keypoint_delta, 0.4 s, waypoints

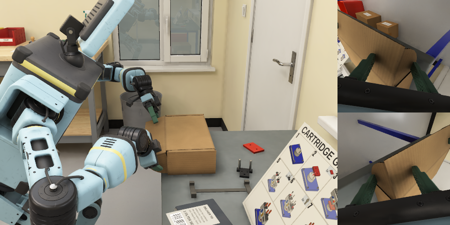R -46 555 997, 30 67 68, -24 -64 73, 74. L -50 554 1289, 35 67 -66, 20 63 75, 75. Base. Camera 616, 0 36 93, 100 0 0

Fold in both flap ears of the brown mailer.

R501501501499498501502505495 L500479509493501499507503505 B500500500
